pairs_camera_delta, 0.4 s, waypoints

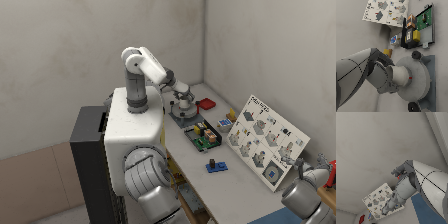R 438 149 1065, -9 -34 94, 99 3 10, 104, tips 9 -10 133, 25 112 135, 7 113 135, -11 113 131. L 100 -70 1969, 19 54 82, -93 -18 33, 54, tips 13 -15 134, 26 -85 135, 7 -85 135, -11 -47 60. Base. Camera 1165, -4 -83 -55

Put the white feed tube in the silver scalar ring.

R: position x=+0 y=+0 z=+0 rotation rx=+0.1 ry=+0.0 rz=-0.1 | L: position x=+5 y=-20 z=-15 rotation rx=-0.5 ry=-0.3 rz=-0.4 grip=+16 thumb thumb_x=-1 thumb_y=+7 thumb_z=+0 index index_x=-1 index_y=-9 index_z=+0 middle middle_x=+0 middle_y=-9 middle_z=+0 ring ring_x=+0 ring_y=+2 ring_z=+5 | base forward=+0 left=+0 turn_left=+0.0
